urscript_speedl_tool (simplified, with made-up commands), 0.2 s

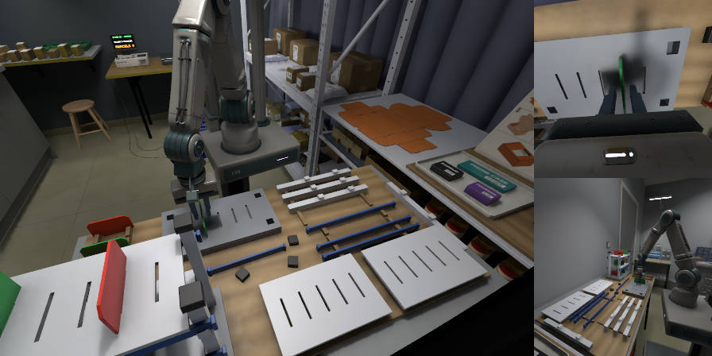R -193 515 480, 0 100 1, -94 0 -34, 24. Base. Camera 1420, -1 63 78, 100 1 0

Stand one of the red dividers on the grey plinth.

speedl(in_tool([0.007, 0.016, -0.162, 0.00, 0.00, 0.31]), a=5)
rq_move(199)
set_base([0.000, 0.000, 0.00])
